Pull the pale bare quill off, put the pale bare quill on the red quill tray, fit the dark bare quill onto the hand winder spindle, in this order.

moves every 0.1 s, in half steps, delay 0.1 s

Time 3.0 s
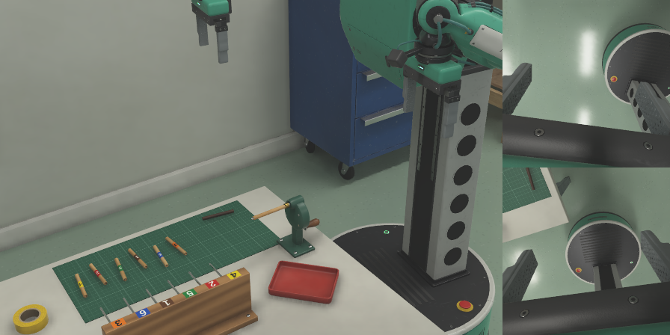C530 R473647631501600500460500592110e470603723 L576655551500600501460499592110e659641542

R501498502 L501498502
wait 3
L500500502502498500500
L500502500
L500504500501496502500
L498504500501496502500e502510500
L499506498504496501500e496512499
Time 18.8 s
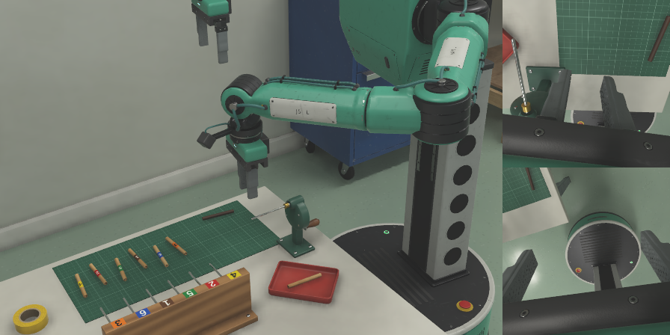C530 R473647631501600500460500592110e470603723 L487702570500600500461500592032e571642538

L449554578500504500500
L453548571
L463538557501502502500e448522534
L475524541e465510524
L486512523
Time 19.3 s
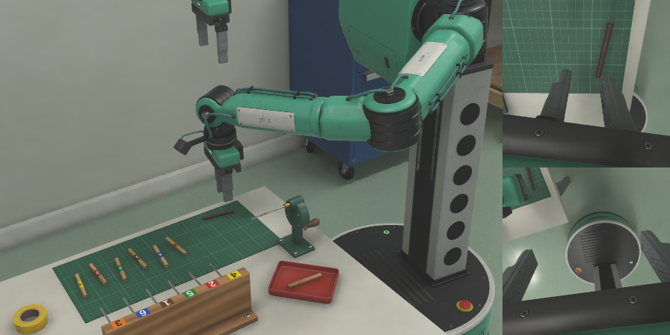C530 R473647631501600500460500592110e470602723 L475715587500600500463500593032e557648547

L495508513
L499502506
hold
hold
hold
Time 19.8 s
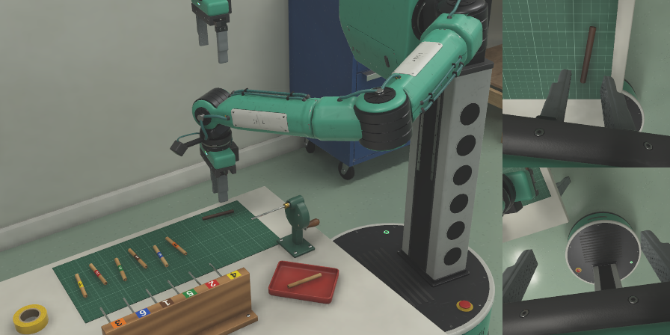C530 R473647631501600500460500592110e470602723 L473717589500600500463500593032e555649548

L498506500
L496518499
L494536500
L492546500
L492544500498498500500
L498534501
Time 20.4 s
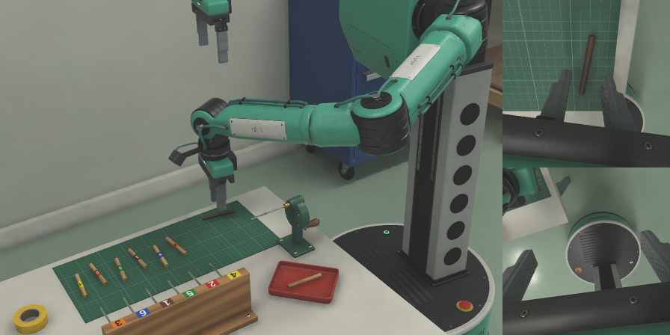C530 R473647631501600500460500592110e470602723 L471725589500600500463500593032e554654550

L500520502
L501512502
hold
hold
hold
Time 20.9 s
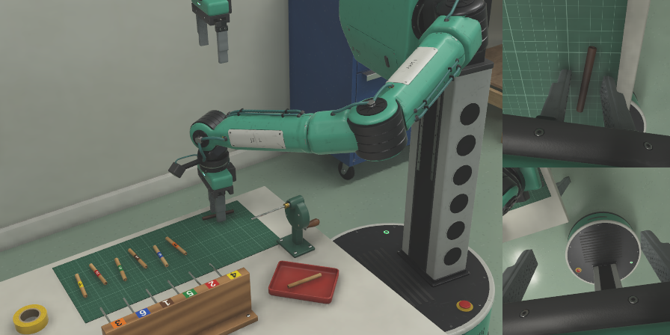C530 R473647631501600500460500592110e470602723 L471730589500600500462501593032e553655551

hold
hold
L502498500500500500468
hold
hold
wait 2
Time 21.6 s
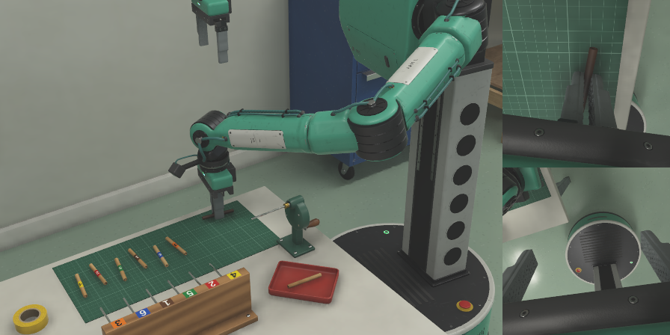C530 R473647631501600500460500592110e470602723 L471730589501600500462500593007e553655551

hold
L501490502
L501480502
L500464500500498502500
L502446499500496502500e501476494
L505438479500494500500e509470488
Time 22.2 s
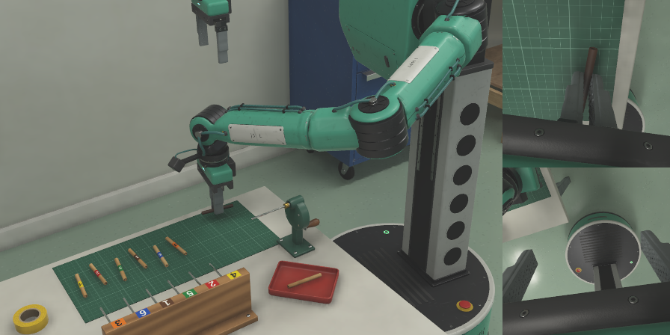C530 R473647631501600500460500592110e470602723 L471721588499600499461500592007e554652549

L509442449500494498500e521470481
L514454421500492498500e533478475
L514462404500492500500e537482474
L516468395500492500500e539484475
L516470395500492500500e536484478
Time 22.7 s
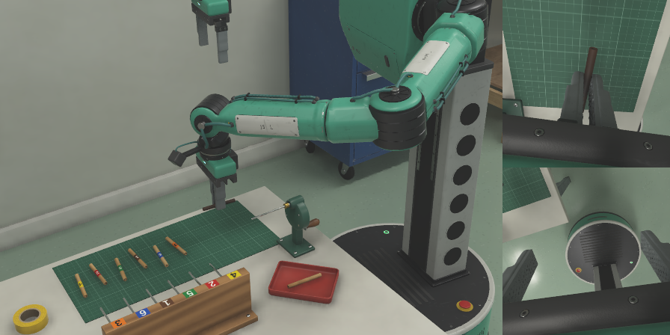C530 R473647631501600500460500592110e470602723 L474711568500600500455500589007e563646543

L516470397498492500500
L515468399498492500500
L516470405498492500500
L514476421500494500500
L516482446500496502500
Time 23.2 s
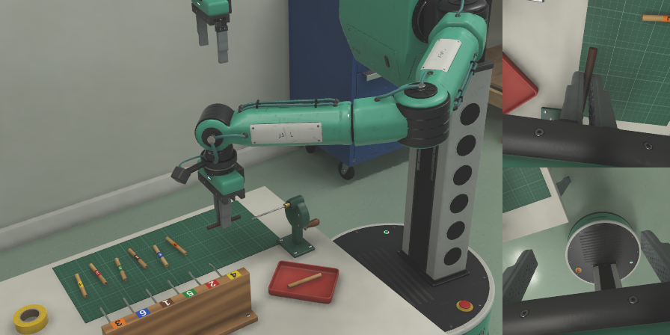C530 R473647631501600500460500592110e470602723 L478704542500600501449500586007e571643539

L517488473498496501500
L518492494
L513496507
L508498508
hold
